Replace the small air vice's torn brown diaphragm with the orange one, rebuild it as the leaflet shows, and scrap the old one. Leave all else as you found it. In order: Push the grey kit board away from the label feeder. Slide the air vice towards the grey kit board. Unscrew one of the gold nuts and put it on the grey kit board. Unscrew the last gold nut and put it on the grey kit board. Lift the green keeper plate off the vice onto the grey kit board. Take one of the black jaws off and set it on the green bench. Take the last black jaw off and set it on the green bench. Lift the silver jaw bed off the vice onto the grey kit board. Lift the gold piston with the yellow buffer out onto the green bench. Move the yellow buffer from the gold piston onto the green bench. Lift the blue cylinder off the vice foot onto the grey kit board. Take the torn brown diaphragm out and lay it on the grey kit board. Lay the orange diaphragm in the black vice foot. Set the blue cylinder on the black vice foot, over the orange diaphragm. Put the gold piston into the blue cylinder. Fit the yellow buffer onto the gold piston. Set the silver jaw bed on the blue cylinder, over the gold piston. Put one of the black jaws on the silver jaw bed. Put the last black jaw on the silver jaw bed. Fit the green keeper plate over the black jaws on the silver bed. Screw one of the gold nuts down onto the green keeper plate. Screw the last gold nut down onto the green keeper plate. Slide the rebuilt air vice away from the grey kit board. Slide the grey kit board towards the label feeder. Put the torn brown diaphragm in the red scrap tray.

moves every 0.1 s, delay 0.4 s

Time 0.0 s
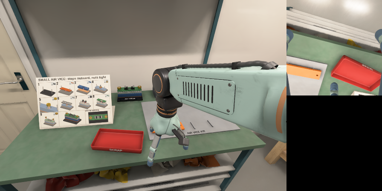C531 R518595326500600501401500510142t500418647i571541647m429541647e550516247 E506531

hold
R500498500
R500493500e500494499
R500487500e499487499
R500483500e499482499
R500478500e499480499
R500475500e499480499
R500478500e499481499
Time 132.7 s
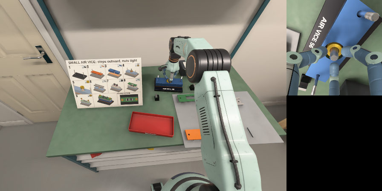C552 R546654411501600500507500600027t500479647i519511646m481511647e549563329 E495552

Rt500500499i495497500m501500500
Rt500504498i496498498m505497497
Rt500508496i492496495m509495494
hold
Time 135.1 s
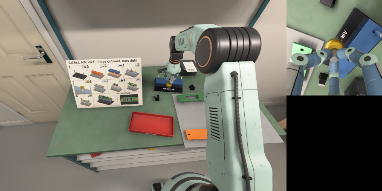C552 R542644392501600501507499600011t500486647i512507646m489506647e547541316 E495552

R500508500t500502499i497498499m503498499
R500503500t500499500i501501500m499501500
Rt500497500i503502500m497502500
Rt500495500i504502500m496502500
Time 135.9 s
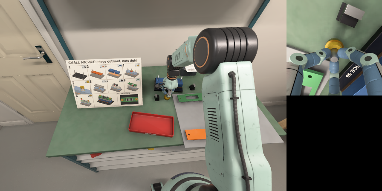C552 R541661382501600500507500600015t500484647i514508647m487507647e546542317 E495552

hold
R500502500
R500506500
R500509500
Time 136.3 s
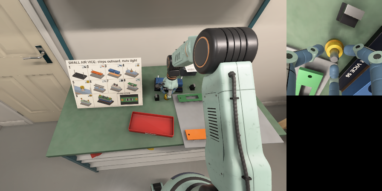C552 R541661382500600500507500600042t500470647i525514646m475514647e546542317 E495552

R500509500
R500507500t500512500i490494500m511494500
R500504500
Rt500513500i489494500m511494500
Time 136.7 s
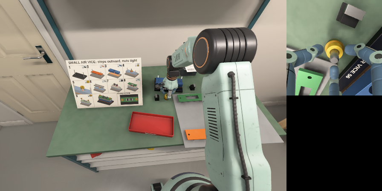C552 R541662382500600500507500600044t500470647i525515647m474515647e546543318 E495552

Rt500502498i497498498m503498498
R500501500t500505496i493496495m507496495
Rt500506496i491495494m509494494
Ri492495496m509495496
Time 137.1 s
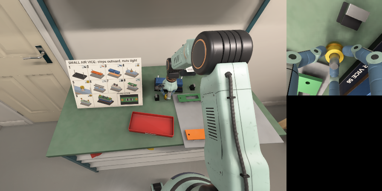C552 R541665382500600500507500600029t500478647i520511647m480511647e546544319 E495552

Ri492496497
hold
hold
R500493500
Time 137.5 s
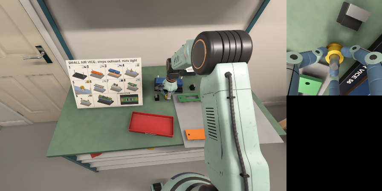C552 R541665382500600500507500600027t500479646i519511646m481510646e546545319 E495552

R500484500
R500475500
R500469499
R500471491
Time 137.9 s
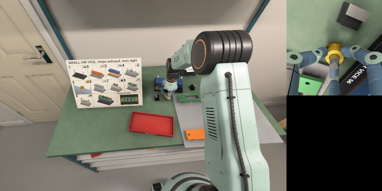C552 R541665382500600500507500600027t500479646i519511646m481511646e546545319 E495552

R501480480
R503500470
R504520463
R503534470
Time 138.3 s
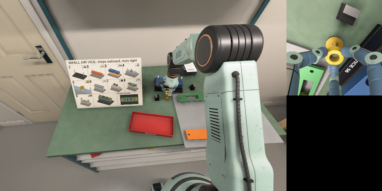C552 R541655382500600500507500600027t500479646i519511646m481511646e546539314 E495552

R501539481
R500531492
R500517498t500504498i494497497m506497497
R500508499t500501499i498499499m502499499
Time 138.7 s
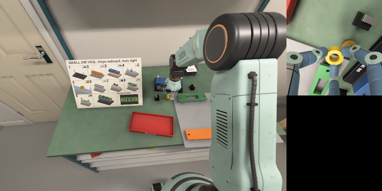C552 R542655370500600500507500600027t500479646i519511646m481511646e547532308 E495552

Rt500499500i501501500m499501500
Rt500497500i503502500m497502500
Rt500495500i504502500m496502500
Rt500493500i506503500m494503500
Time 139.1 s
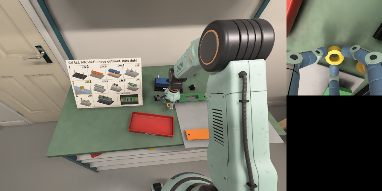C552 R542668365501600500507500600027t500479646i519511646m481511646e547536312 E495552

Ri504502500
Rm497502500
R500499500
R500491500
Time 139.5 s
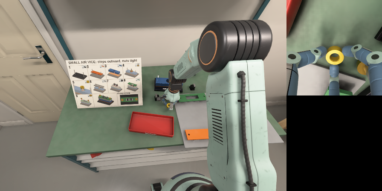C552 R542668365500600500507500600033t500476646i522512646m479512647e546537313 E495552

R500481501
R501470507
R502464515t500493500i506504500m495503500
R502465528t500481500i516510500m484509500
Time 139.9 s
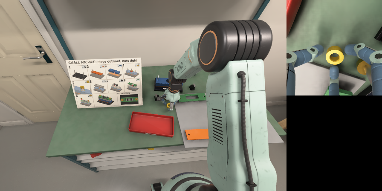C552 R542668365500600500507500600043t500471646i525514646m474515647e546537313 E495552

R503471539t500474500i522513500m478513500
R504477545t500481500
R504482547
R504485548
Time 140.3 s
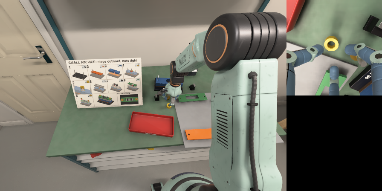C552 R542656368500600500507500600046t500469646i527515646m473516647e547531308 E495552

R504488549i502501500
R504491548
R504493545
R503495537
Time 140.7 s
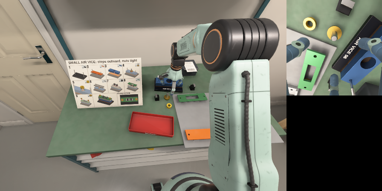C552 R544645387500600500507500600094t500445646i547527646m452528647e548537313 E495552

R502497525
R501499512
hold
R500500501
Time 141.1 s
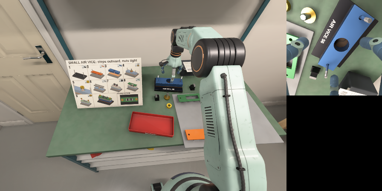C552 R546640407500600499507501600096t500444646i549528646m451528647e549554325 E495552

hold
hold
hold
hold
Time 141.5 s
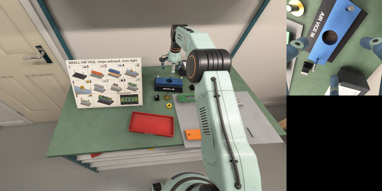C552 R546639414501600500507500600096t500444646i549528646m451528647e549563329 E495552

R500510500
R500522500
R500535499
R500543499t500506500i495497500m505497500
R500537500t500512500i489494500m510494500
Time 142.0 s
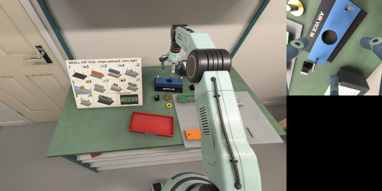C552 R546639414501600500507500600096t500444646i549528646m451528647e549563329 E495552

R500526500t500512500i489494500m510494500
R500513500t500511500i490494500m510494500
R500505500t500498500i490494500m510494500
Rt500497500i490494500m510494500
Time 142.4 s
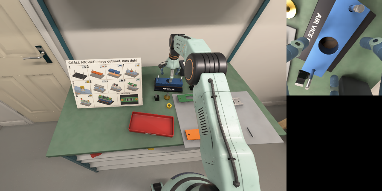C552 R546653414501600500507500600095t500445646i548528646m452528647e549568331 E495552

Rt500504499i498498499m502498499
R500500500t500514498i495495498m505495498
Rt500520497i489491496m511491496
Rt500520496i486488495m514488495
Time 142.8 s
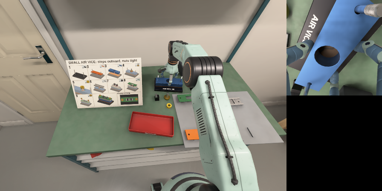C552 R546660414501600500507500600072t500453647i536522647m464521647e549571332 E495552

Ri488487495
Rt500518497i492487496m509487496
Rt500518497m507487497
R500494500i494487497m506487497
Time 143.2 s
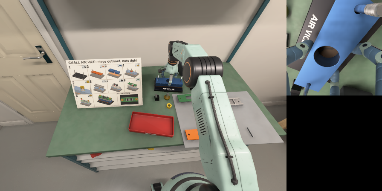C552 R546660414501600500507500600065t500453646i531521646m468520646e549571332 E495552

R500485500
R500472500i495486496m505486496
R500459500
R500453500i496486496
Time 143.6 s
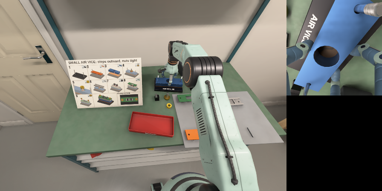C552 R546660414501600500507500600061t500453647i528520645m472519646e549571332 E495552

R500454500
R503461495i497486497m503487497
R508469486
R515480475500498501500
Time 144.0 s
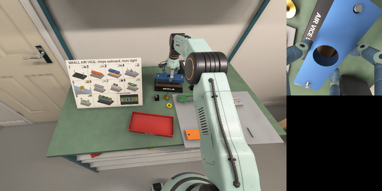C552 R546647414501600500507500600061t500452647i528518645m472518645e549566330 E495552

R521490464499497501500t500520496i498486497m502487497
R524499457499497500500
R525505456499497500500
R524508458499497500500
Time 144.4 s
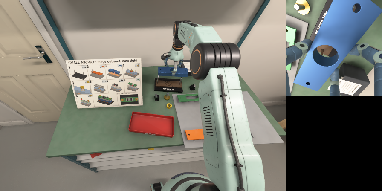C552 R549633410500600501506499600061t500451647i528518645m472518645e550556325 E495552

R524511458499496500500i488492495m512492495
R524514459499496500500
R524517459499497500500
R523519461499497500500i492490497m508490497
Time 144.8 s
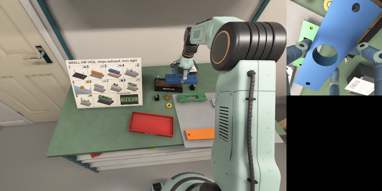C552 R559634392500600501502499600061t500451647i529517645m472517645e555538314 E495552

R522522463499497499500
R520526466499498499500i494489497m506489497
R518531468499498500500
R514532475499498500500
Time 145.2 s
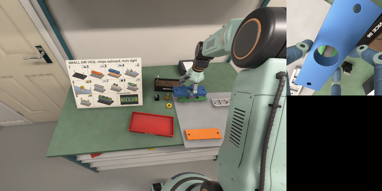C552 R570642374499600501496499600057t500452647i524519644m476519644e559529305 E495552

R509530484
R504523492i494488497m505488497
R501511497
R500504500t500510499i497494499m503494499
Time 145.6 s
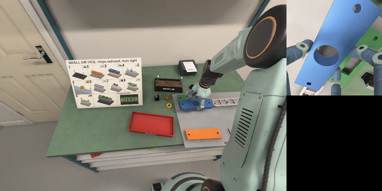C552 R579655360500600501492499600057t500452647i524519644m476519645e564528303 E495552

Rt500501500i500500499m501500500
Rt500498500i502501500m498501500
Rt500496500i504502500m496502500
Rt500490500i516507501m484507501
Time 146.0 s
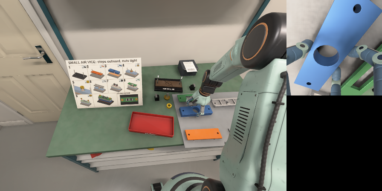C552 R580664357500600500492500600057t500452647i524519645m476519645e567532307 E495552

Rt500485499i524510501m476510501
Rt500492499i519507501m481507501
Rt500502500
Rt500506500m496500500
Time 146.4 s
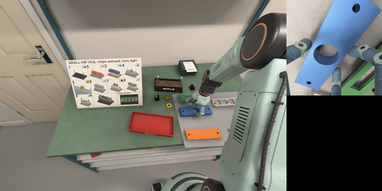C552 R580664357500600500492500600064t500448647i527521645m473521645e567532307 E495552

R500496500
R500488500t500502500
R499477502500498500500
R498466506500495500500
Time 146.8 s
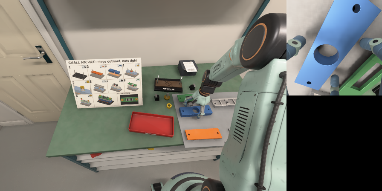C552 R580664357500600500492500600098t500440646i548529646m452529646e567532307 E495552

R494463515500489500500t500505500i495496500m505497500
R490467527500480500500
R487474536500473500500
R485481541500469501500t500503500
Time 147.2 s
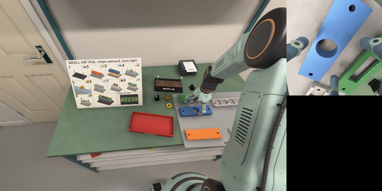C552 R580657357500600500490500599097t500443646i548529646m452528646e566529304 E495552

R483487544500467501500t500501500i498499500m502499500
R483491544500466500500t500505500i492496500m507496500
R483494545500466500500t500501500i499500500m501499500
R484496545500466500500
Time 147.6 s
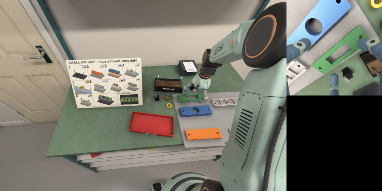C552 R575643370500600500457500590086t500448646i544525646m456525646e562527302 E495552

R484498545501466501500t500499500
R484500543501467501500m498501500
R487501536501472500500m499501500
R490501527501479500500
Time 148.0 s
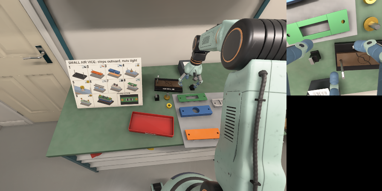C552 R568639390500600499418501557079t500451646i540523646m459523646e560536312 E495552

R494500516501488500500
R498500506501495500500
hold
R500500500
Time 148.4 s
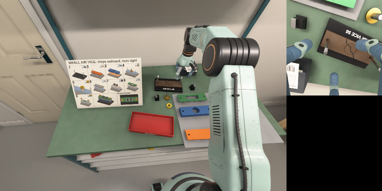C552 R561639407500600499401500515082t500450646i542525646m457524646e557551323 E495552

hold
R500505500
R500513500
R500525500
